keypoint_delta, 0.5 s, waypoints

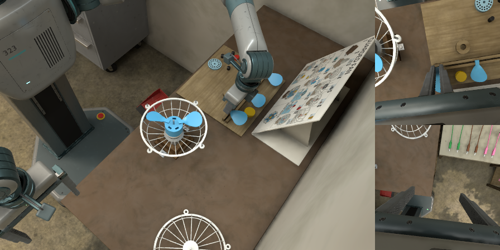R -295 715 165, 0 100 0, -63 0 -78, 128. L 168 870 559, -13 99 11, 64 0 77, 11. Base. Camera 952, 3 87 49, 100 -3 0

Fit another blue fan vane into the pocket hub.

R499500500501500499501500499 L381401431509501495507501509 B500500500
